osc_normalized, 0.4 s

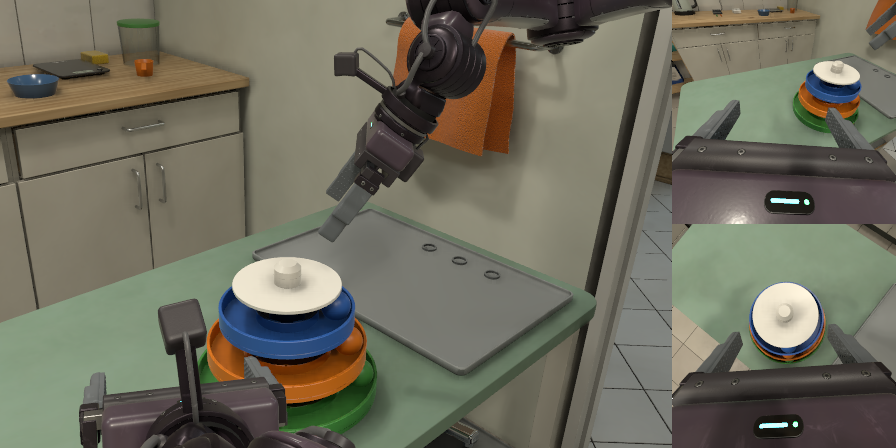R 482 -186 260, 54 6 -84, 9 -100 -1, 110. L 562 118 227, 43 -85 -29, -90 -44 -5, 110. Base. Camera 381 540 573, 12 -90 -42, -99 -15 4

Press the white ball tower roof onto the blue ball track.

[-0.063, -0.010, 0.110, 0.000, 0.000, 0.000, -1.00, 0.000, 0.000, 0.000, 0.000, 0.000, 0.000, -1.00, 0.000, 0.000, 0.000]
